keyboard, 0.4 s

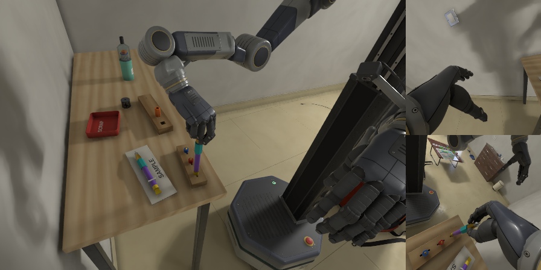R 16 367 410, 3 100 -2, 82 -3 -58, 9, tips 15 35 124, 24 58 125, 6 59 126, -10 40 63, -21 39 57. L 213 280 182, -35 94 -2, 61 24 75, 96, tips 15 12 123, 21 -106 124, 4 -106 125, -13 -107 122, -28 -104 102. Base. Camera 1323, 5 66 75, 100 -7 0

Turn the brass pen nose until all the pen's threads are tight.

R> f1 e36 x9 thumb 1 3 -1 index 0 -2 -1 middle 0 -3 -1 ring 0 0 -4 little 0 1 -2
